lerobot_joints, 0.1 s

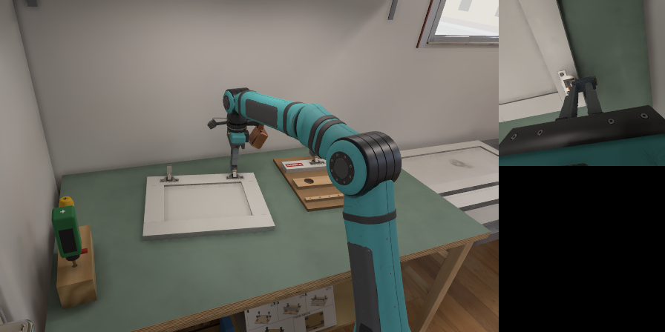R joints -2 21 80 0 79 108, 865 31 892, 0 0 -100, 96 -27 0, 16. Base. Camera -115 524 1512, 75 -43 -50, -45 -89 8
{"j1.pos": -2.2, "j2.pos": 20.9, "j3.pos": 80.0, "j4.pos": 0.0, "j5.pos": 78.9, "j6.pos": 108.0, "grip.pos": 14, "forward.pos": 0.0, "left.pos": 0.0, "turn_left.pos": 0.0}

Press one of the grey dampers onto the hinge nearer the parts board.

{"j1.pos": -2.2, "j2.pos": 20.8, "j3.pos": 80.0, "j4.pos": 0.0, "j5.pos": 78.9, "j6.pos": 108.0, "grip.pos": 8, "forward.pos": -0.1, "left.pos": -0.1, "turn_left.pos": 0.0}
